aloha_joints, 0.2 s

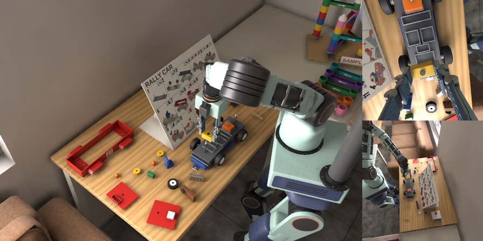R joints -56 52 -75 141 73 53 37, 330 -44 132, 0 0 -100, -94 35 0, 43. Torso joints 407. Base. Camera 192 845 1138, 18 -66 -73, -96 -28 1
[-0.976, 0.910, -1.310, 2.455, 1.273, 0.924, 0.643, 0.31, 0.407, 0.000, 0.000, 0.000]

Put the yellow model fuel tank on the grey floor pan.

[-0.914, 0.957, -1.214, 2.476, 1.400, 0.892, 0.583, 0.27, 0.406, 0.000, 0.000, 0.000]
